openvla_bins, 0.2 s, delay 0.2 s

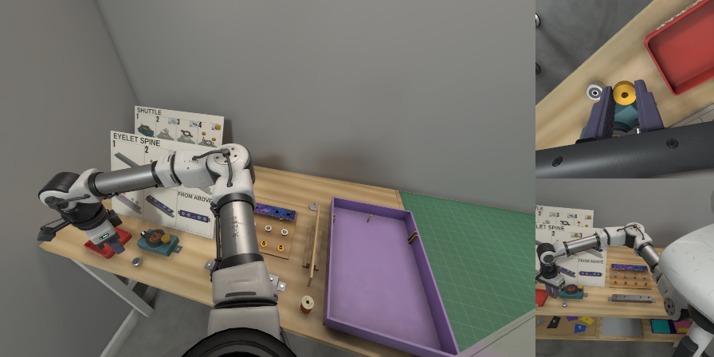R -437 195 579, -1 75 66, -75 -44 50, 23. Base. Camera 592, 0 -76 -65

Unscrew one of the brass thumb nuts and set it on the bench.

128 138 137 128 132 131 1 128 128 128
